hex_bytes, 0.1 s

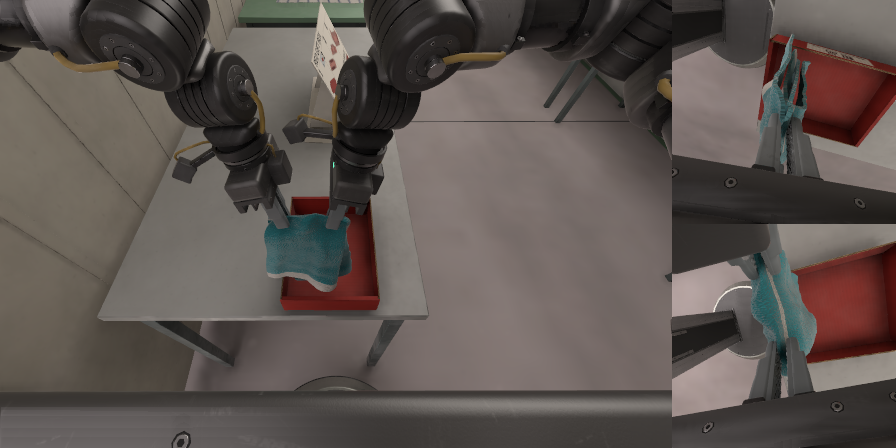R -4 381 278, -24 97 -11, 0 11 99, 8. L -88 378 278, 23 97 -11, 0 11 99, 8. Base. Head 0 55. Camera 1440, 0 82 57, 100 0 0

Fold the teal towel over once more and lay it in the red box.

80479C80E800800800F2280979980C800800800F5D800800800800800
